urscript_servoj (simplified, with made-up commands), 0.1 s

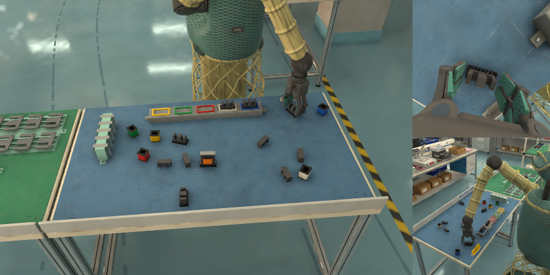R joints 132 -16 37 109 -39 -29 141, 558 184 34, 0 0 -100, -93 -36 -1, 73. Torso joints 614. Base. Camera 1687 -350 1027, -71 8 -70, 15 99 -4
servoj([2.3085, -0.2876, 0.6525, 1.9044, -0.6744, -0.4990, 2.4618])
rq_move(89)
set_torso([0.614])
set_base([0.000, 0.000, 0.0000])

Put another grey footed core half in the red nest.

rq_move(180)
set_base([0.000, 0.000, 0.0003])
